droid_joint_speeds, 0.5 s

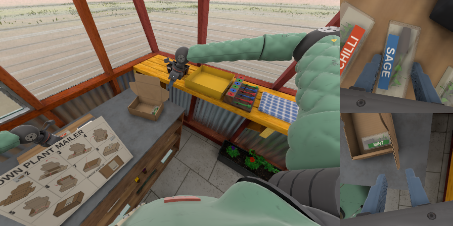R joints 103 49 -109 109 95 -59 1, 774 -163 1044, 16 28 -95, 84 -54 -2, 30. L joints 95 84 -124 113 77 -43 2, 623 540 827, 30 -18 -94, -51 -86 0, 47. Torso joints 721. Base. Head -13 47. Camera 139 -15 1480, 66 -15 -74, -22 -98 0

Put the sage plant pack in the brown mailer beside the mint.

[0.00, 0.00, 0.00, 0.00, 0.00, 0.00, 0.00, 0.73, 0.12, 0.04, 0.21, 0.06, 0.15, -0.30, -0.05, 0.60, 0.000, 0.000, 0.000, 0.000, 0.00, 0.00]
